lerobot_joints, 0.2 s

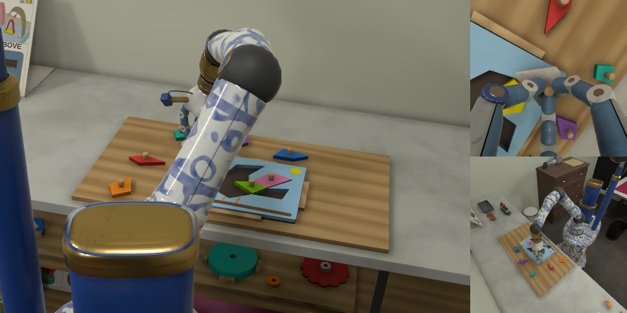R joints 58 35 57 94 -18 56 14, 561 -94 880, 20 21 -96, 95 -26 15, 10, tips 0 -12 146, 11 7 146, -11 7 145. Torso joints 385. Base. Camera -717 -37 1643, 84 -10 -53, -8 -99 6
{"j1.pos": 57.8, "j2.pos": 35.0, "j3.pos": 57.0, "j4.pos": 93.5, "j5.pos": -18.1, "j6.pos": 56.2, "j7.pos": 14.1, "grip.pos": 7, "thumb_x.pos": 0.0, "thumb_y.pos": -12.5, "thumb_z.pos": 145.7, "index_x.pos": 11.1, "index_y.pos": 6.7, "index_z.pos": 145.6, "middle_x.pos": -11.4, "middle_y.pos": 6.7, "middle_z.pos": 145.5, "t1.pos": 384.6, "forward.pos": 0.0, "left.pos": 0.0, "turn_left.pos": 0.0}

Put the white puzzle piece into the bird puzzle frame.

{"j1.pos": 63.1, "j2.pos": 39.0, "j3.pos": 62.0, "j4.pos": 91.6, "j5.pos": -19.8, "j6.pos": 63.9, "j7.pos": -4.1, "grip.pos": 0, "thumb_x.pos": 0.0, "thumb_y.pos": -10.9, "thumb_z.pos": 145.1, "index_x.pos": 8.4, "index_y.pos": 5.3, "index_z.pos": 144.5, "middle_x.pos": -8.6, "middle_y.pos": 5.4, "middle_z.pos": 144.3, "t1.pos": 384.7, "forward.pos": 0.0, "left.pos": -0.2, "turn_left.pos": 0.0}
